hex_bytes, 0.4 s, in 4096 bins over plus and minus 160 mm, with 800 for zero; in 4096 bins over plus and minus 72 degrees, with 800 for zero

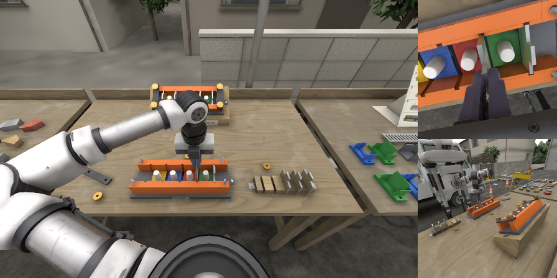R -42 449 333, 0 100 -1, 100 0 0, 5. Base. Head 0 45. Camera 571, 0 71 71, 100 0 0

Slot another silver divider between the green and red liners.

80480187A800800800FF3800800800800800
